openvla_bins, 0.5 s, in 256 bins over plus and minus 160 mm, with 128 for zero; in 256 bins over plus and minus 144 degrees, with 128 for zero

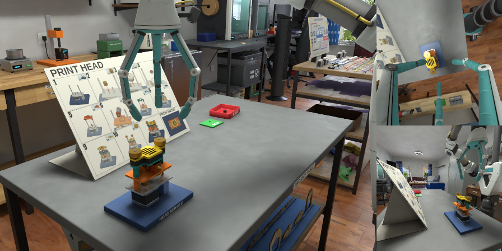R -54 -29 627, 0 94 35, 13 35 -93, 79, tips 0 -46 199, 40 23 199, -40 23 199. Base. Camera 415, 0 -94 -34

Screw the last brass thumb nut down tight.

done
